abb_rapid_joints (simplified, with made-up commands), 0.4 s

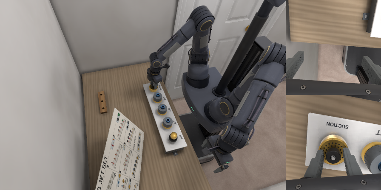R joints -57 39 -57 119 18 41 157, 380 -153 921, 0 0 -100, -25 97 0, 35. L joints 95 -15 52 120 1 52 -44, 282 402 1008, 9 0 -100, 0 -100 0, 110. Torso joints 515. Base. Camera 648 570 1812, -16 -59 -79, -97 25 0
T_ROB_R: MoveAbsJ [-57.3,39.1,-57.5,118.9,18.3,41.4,157.1], v10, fine, tool0;
T_ROB_R: g_MoveTo 35.5;
T_ROB_L: MoveAbsJ [94.8,-14.9,51.6,119.9,0.7,52.0,-43.8], v10, fine, tool0;
T_ROB_L: g_MoveTo 109.5;
Set_torso [515.3];
Set_base [0.0,0.0,0.0];

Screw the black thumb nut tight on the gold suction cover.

T_ROB_R: MoveAbsJ [-52.5,35.1,-50.3,118.9,10.0,40.2,135.8], v80, fine, tool0;
Set_base [0.1,-0.1,0.0];
